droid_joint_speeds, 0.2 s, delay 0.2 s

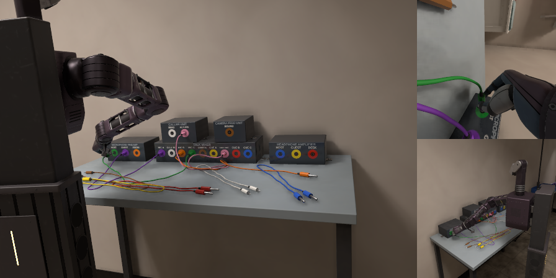R joints 73 16 -108 89 5 -44 28, 578 68 45, 74 -18 -65, 24 97 0, 4, tips 13 27 104, 13 50 105, 5 38 53, -9 36 47, -18 35 43. Torso joints 646. Base. Camera -843 -547 363, 97 12 -19, 10 -99 -8

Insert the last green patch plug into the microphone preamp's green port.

[0.01, -0.01, 0.00, -0.07, 0.03, 0.06, -0.02, 1.00, -0.004, 0.010, -0.004, 0.000, 0.000, 0.000, 0.000, 0.000, 0.000, 0.000, 0.000, 0.000, 0.000, 0.000, 0.000, 0.000, 0.000, 0.000, 0.00]
